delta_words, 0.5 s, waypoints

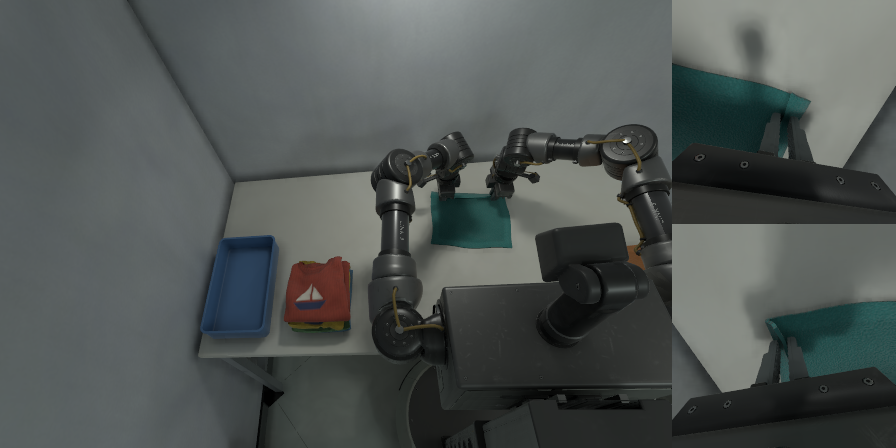R 393 1054 772, -2 99 16, -3 16 -99, 12. L 224 1054 788, 2 99 16, 4 -16 99, 12. Base. Camera 1074, -12 83 55, 99 14 0

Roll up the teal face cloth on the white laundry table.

R right 22 up 2 near 2 tipaway 0 open 4 L left 11 up 2 away 1 tipaway 0 open 4
